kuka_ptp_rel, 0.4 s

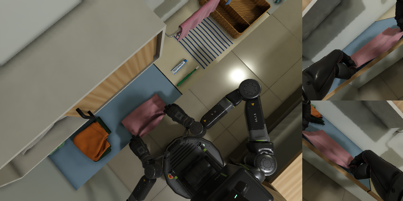R joints 96 41 -107 130 15 -77 97, 496 -92 41, 37 5 -93, 92 13 37, 0, tips 15 48 121, 21 59 126, 3 54 124, -12 50 122, -28 52 110. L joints 50 44 -56 132 10 -80 61, 497 132 40, 37 -4 -93, -92 12 -37, 0, tips 15 -43 123, 21 -55 125, 4 -53 124, -12 -49 122, -27 -52 110. Torso joints 186. Base. Camera 508 28 1179, 9 -8 -99, -67 -74 0

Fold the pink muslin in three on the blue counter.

R: PTP_REL {A1 2.98, A2 0.13, A3 2.37, A4 1.77, A5 9.11, A6 -1.35, A7 -2.70}
L: PTP_REL {A1 2.63, A2 -0.54, A3 1.78, A4 2.93, A5 7.12, A6 -6.80, A7 -0.95}
